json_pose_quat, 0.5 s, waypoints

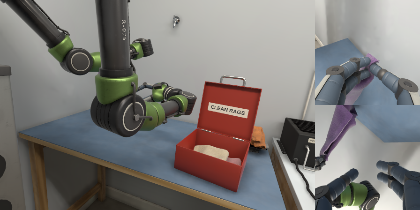R 463 -65 219, -14 96 -24, -71 -27 -65, 32, tips 0 -25 145, 12 24 147, -12 24 146. L 571 186 330, -42 73 -53, 71 63 31, 0, tips 0 12 145, 12 -3 146, -12 -1 146. Base. Camera -257 -481 397, 89 38 -25, 41 -91 7
{"right": {"position": [0.463, -0.065, 0.219], "rotation": [0.544, -0.740, 0.267, 0.292], "gripper": 0.032, "thumb": [0.000, -0.025, 0.145], "index": [0.012, 0.024, 0.147], "middle": [-0.012, 0.024, 0.146]}, "left": {"position": [0.571, 0.186, 0.330], "rotation": [0.367, -0.289, -0.826, -0.317], "gripper": 0.000, "thumb": [0.000, 0.012, 0.145], "index": [0.012, -0.003, 0.146], "middle": [-0.012, -0.001, 0.146]}, "base": [0.000, 0.000, 0.000]}

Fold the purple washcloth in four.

{"right": {"rotation": [0.543, -0.741, 0.267, 0.292]}, "left": {"position": [0.571, 0.186, 0.386], "rotation": [0.367, -0.289, -0.825, -0.317], "thumb": [0.000, -0.012, 0.131], "index": [0.012, 0.015, 0.136], "middle": [-0.012, 0.018, 0.136]}}
